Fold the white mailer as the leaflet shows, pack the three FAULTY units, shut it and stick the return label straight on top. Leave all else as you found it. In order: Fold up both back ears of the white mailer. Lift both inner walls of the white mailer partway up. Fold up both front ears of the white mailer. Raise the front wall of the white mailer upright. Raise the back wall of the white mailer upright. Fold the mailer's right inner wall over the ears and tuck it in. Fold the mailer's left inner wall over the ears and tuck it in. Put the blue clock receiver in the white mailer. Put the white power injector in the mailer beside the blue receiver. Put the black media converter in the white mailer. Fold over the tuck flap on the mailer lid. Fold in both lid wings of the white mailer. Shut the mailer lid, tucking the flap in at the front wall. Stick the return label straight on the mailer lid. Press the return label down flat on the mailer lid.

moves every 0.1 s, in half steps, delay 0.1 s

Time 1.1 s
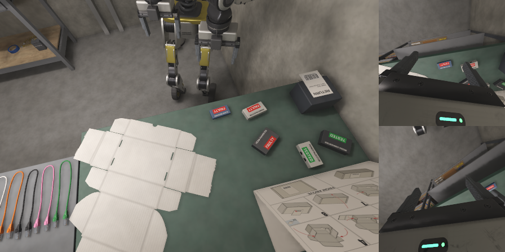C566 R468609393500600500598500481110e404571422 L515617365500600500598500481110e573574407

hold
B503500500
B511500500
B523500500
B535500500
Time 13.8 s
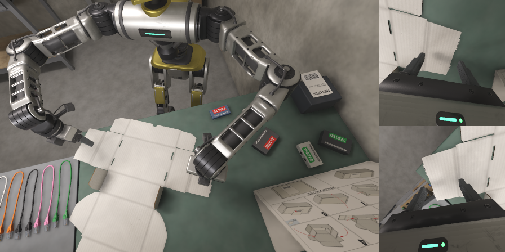C566 R382651304505600498596495474080e348599370 L501651271495600501596505473080e554597323

R500530500 L496528501
R502540499 L496540501
R504538499 L496540501
R509526499 L491526504
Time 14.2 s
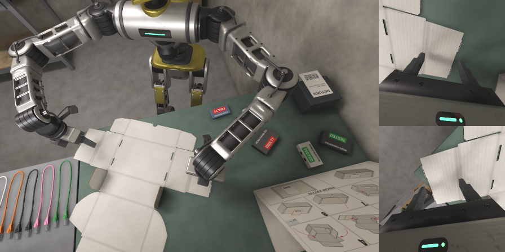C566 R382656304505600499596495474080e349601370 L501656271495600501596505473080e553599323

R514510496 L486510504
R514502496 L486502504
L491502501
R508496497 L494496502
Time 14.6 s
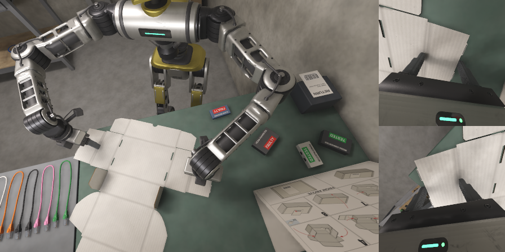C566 R384659304504600499596496473080e349602369 L499659272496600501596505473081e552600322

R508486497 L491486501
R509472496 L491472501
R511462498 L489462502
R515458497 L486458504
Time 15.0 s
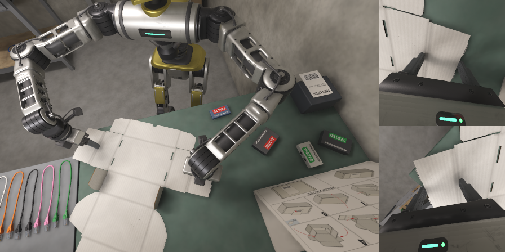C566 R384657303504600499596496473081e350601369 L498657272496600501596504474082e552599322

R517456496 L484458505
R518462495 L482462505
R520470494 L480470506
R520478494 L480476506
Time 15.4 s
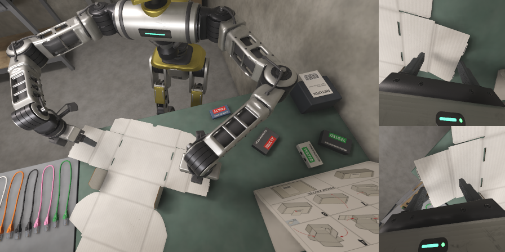C566 R386648303504600499596496473081e350598367 L497648272496600501596504474082e551596322

R522482493 L480482506
R524486494 L476486506
R526488492 L474488508
R532486491 L468486509
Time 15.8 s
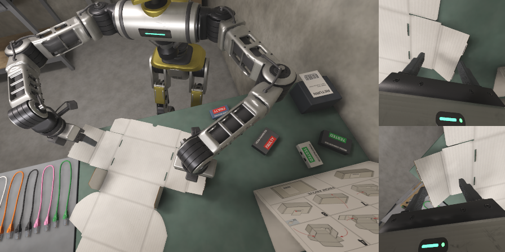C566 R389644302504600499596496473081e352596365 L493644273496600501596504474081e549594321

R537486490 L463486510
R512496497498498494500 L489496502502500506500
R474510508498498487500 L526510492506500513500
R448530515496500479500 L552530485507500522500
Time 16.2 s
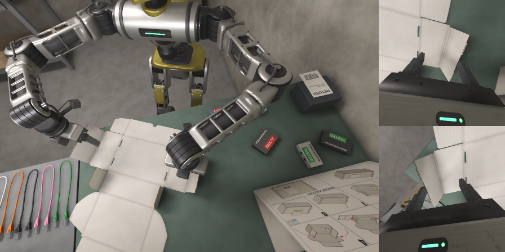C566 R394641301505600498596495474080e354595363 L489641275495600501596505474081e546593320

R443544516492500474500 L557544484508500526500
R460552512491500472500 L543552489506500527500
R482552505491500472500 L519552492506500527500
R496536501495500482500 L505536497505500518500
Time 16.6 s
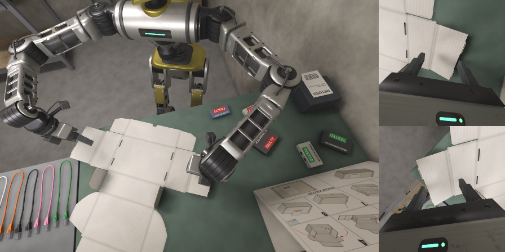C566 R384650304522597494594477474080e346602374 L499650272478597506594523474080e556600325

L500514500
hold
hold
R509502496498500497500 L488502503502500503500
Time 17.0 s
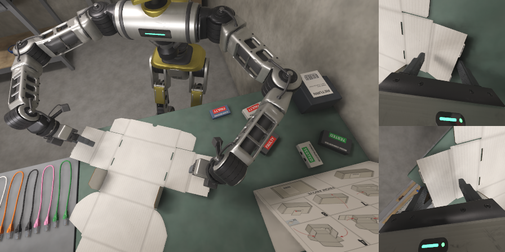C566 R383654304530595492592469475080e345605377 L499654272470595508592531475080e558603326

R520502494497500492500 L477502505503500508500
R524492494497500488500 L474490508502500511500
R523478495497500488500e501492497 L478476507503500512500
R523472495498500489500 L478470507502500511500
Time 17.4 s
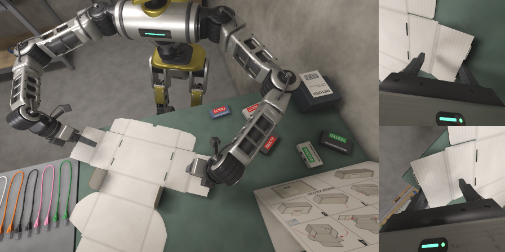C566 R386654303534593491590464475080e345605376 L496654272466594509590535475081e558604326

R523472495498500494497 L477474505502500506497
R526474492500500500497 L471476507500500500500
R529476490503500508493 L469476508497500492492
R528492491505500518500 L474492508495500482500
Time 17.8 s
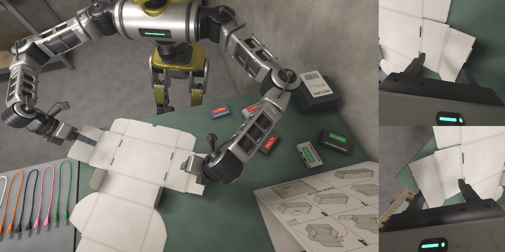C566 R391648301538592489588460476077e346603375 L491648274462592510589540476078e557603325

R522510493507500529485e515492479 L478510507494500473485e467478483
R512526497509500535500e529486460 L486526504491500465500e463476484
R503532498512500537480 L496532501489500462481e460484483
R489532502511500531500 L509532496492500469500
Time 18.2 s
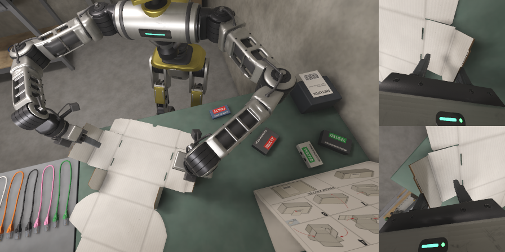C566 R396649300521598494594479474056e351600367 L487649275480598506594521474056e550598322

R480528506507500522464 L520528494494500480463
R483518504502500511500 L518522495497500488500
hold
R502502499
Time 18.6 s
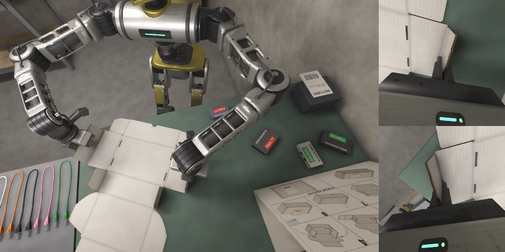C566 R393654301504600499596496473003e354600363 L490654274497600501596503474003e547598320

hold
hold
R508500487500492500500 L512502514500492500500
R512498475500486500500 L521498525501486502500
R512480478499488498500 L512480518502490503500
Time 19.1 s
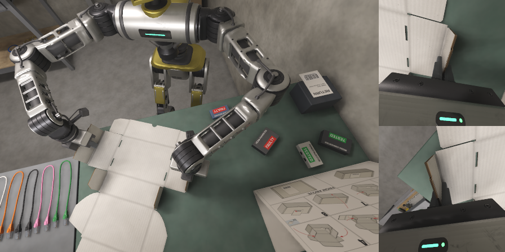C566 R393654300503600500597497475002e354600362 L490654275497600501597503476003e548598321

R508460487498494494500 L495460508501496504500
R513450494497498492500 L483450504502500506500
R518450495498500494500 L479450504502500506500
R527452494498500494500 L474454505502500506500
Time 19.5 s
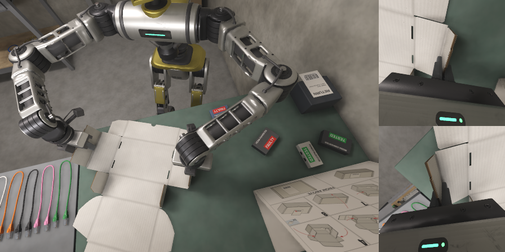C566 R395648297506600499598494481002e356597360 L491648278494600501598506481003e551595322

R532456494498500494500 L468458506502500506500
R536464493498500494500 L462462508502500506500
R535472491 L466470506
R508498497501500509500 L493496500499500491500
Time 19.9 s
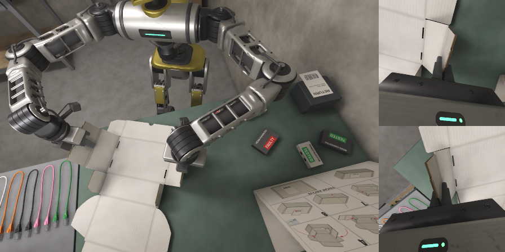C566 R401639296510600499598490481002e359594358 L485639279490599502598510481003e548592321

R476522504503500522500 L524524494495500477500
R467534507506500532500 L533536493494500468500
R474534505507500536500 L526534495493500464500
R482530502507500536500 L517530496493500464500
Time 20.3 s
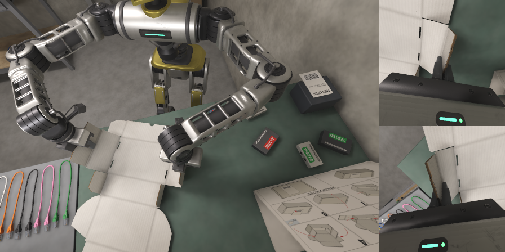C566 R399641296497600501598504480002e362593356 L487641279503600499598496481003e544591320

R489528502507498536500 L511528498493500464500
R494526502507498536500 L507526500492500462500
R498526501507500536500e544492472 L503524501493500464500
R502524499506500534500e548490471 L500522500494500466500
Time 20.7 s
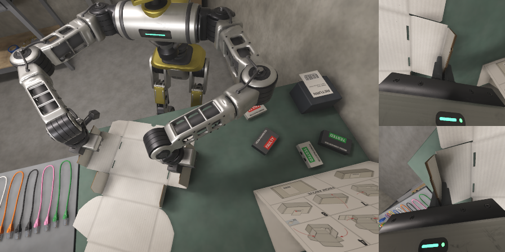C566 R397647297470595506593531482003e369593350 L489647278530595494593469482003e535591317

R504520499505498530500e547488474 L497520499495500470500e447488496
R504512499501498509500e516490492 L497510499499500491500e477480501
R504502499496498483500 L497498499504500514500
R504496499494498473500 L498494501506500527500
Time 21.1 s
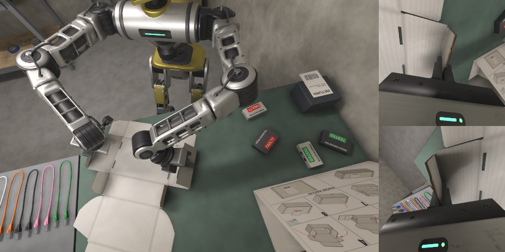C566 R396650297451587510585550483003e377590346 L490651278549587490585450483003e526589316

R503494501493498471500 L500494500507500529500
R502494499493500471500 L500494500507500529500
R500494500494500476528 L498492501506500527528
R500496500496500486500 L498496501504500517500
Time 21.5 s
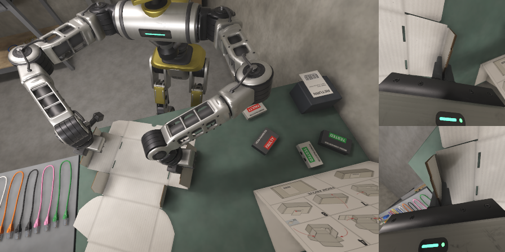C566 R396649297470595506593531481003e369590350 L490649278531595494593468481003e535588318

R500498500498500494500
hold
R497494499499500498500 L500494500501500502500
R496464501497500485500 L504462499503500515500
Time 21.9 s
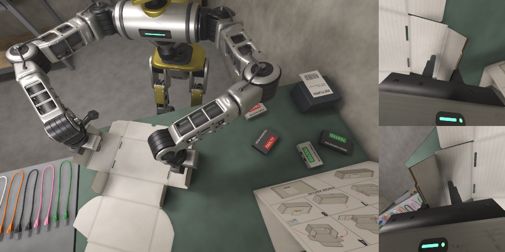C566 R396648297477597505595524481031e366590352 L490648278524597495595476481031e538589318

R495428503494500473504 L507426500506500527504
R498410516493500467500 L509410513506500534500
R506414532492500469512 L506416532505500533508
R521442558493500478500 L503442563503500522500
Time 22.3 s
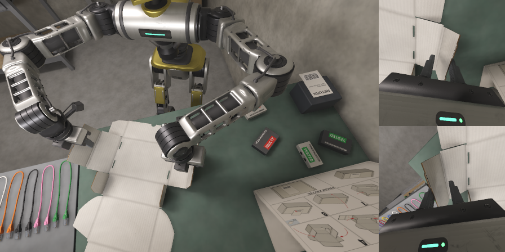C566 R395636298493600501598507481035e360587358 L491636279507600498598493480035e546585321

R534472581494500487511 L499472587499500513511e557488532
R540494591494500494500 L498494599497500507500
R543506591496500498511e473496539 L496506600498498504511
R542534575497500499500 L489534586
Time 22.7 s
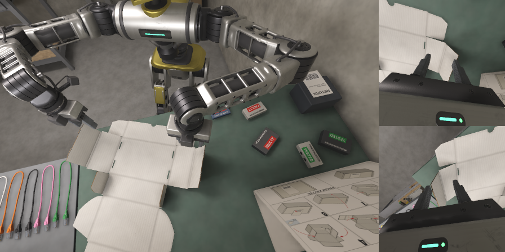C566 R401627313504600495598495481054e352586368 L491628296495600498598504480054e558583328

R539564553499500498516 L482564564499500503515
R533588521501500497500 L479588533
R524592501501500497500 L479590511499500503500
R514560496 L487560502
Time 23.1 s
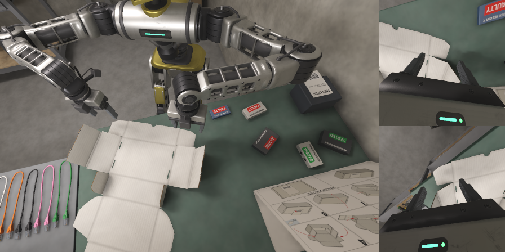C566 R410639325505600494598494481081e349590371 L488639309493600496598506481080e562588329

R506522498 L494522499
hold
L500500500
R499504498 L500504500
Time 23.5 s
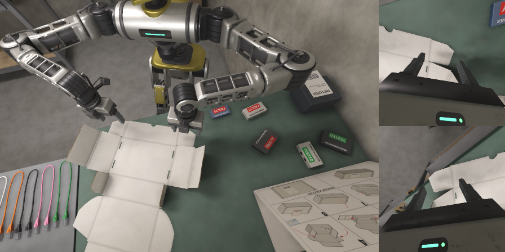C566 R412647324506600494598493481081e349593369 L486647309492600496598507481080e561591328

R499524498 L497524499
R499546498499500503500 L494546499501500497500
R499556498 L493556500e489516490
R502554499 L493554500e490512492
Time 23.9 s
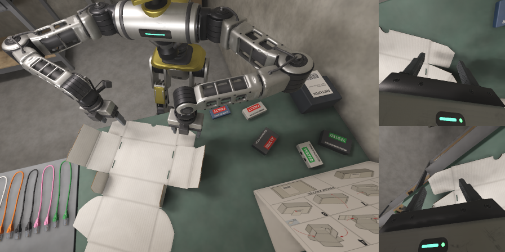C566 R411652324505600494598494481081e350595369 L486652309493600496598506481080e560593327

R506534498 L491534501e491510494
R511512498e508498490 L489512502
R516502495500500500500 L485504503500500500500
R518502495 L483504504
